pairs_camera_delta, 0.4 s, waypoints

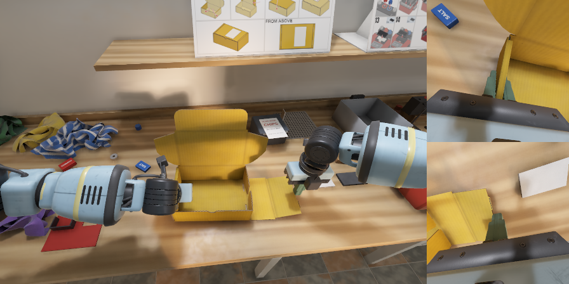R 265 153 599, 2 71 71, 100 -4 1, 0. L -114 157 612, -1 20 98, 100 -2 1, 10. Base. Head 0 46. Camera 571, 0 -70 -71

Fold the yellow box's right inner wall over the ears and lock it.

R: position x=-22 y=-20 z=-17 rotation rx=+0.0 ry=-0.7 rz=+0.0 | L: position x=+0 y=+12 z=+14 rotation rx=+2.1 ry=+0.0 rz=+0.1 grip=-1 | base forward=+0 left=+0 turn_left=+0.0
